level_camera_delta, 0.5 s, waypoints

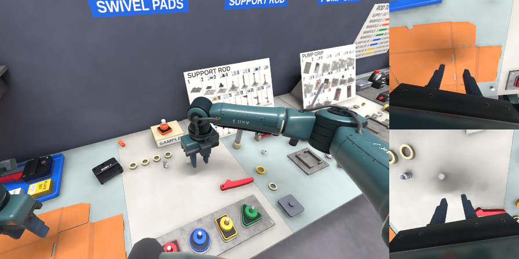R 18 477 390, 1 100 -1, 91 -1 42, 34. L -365 426 150, -1 100 1, 100 1 5, 44. Base. Camera 540, 0 65 76, 100 0 0

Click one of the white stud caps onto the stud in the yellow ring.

R461512543501502501500 L499500500501501500500 B500500500
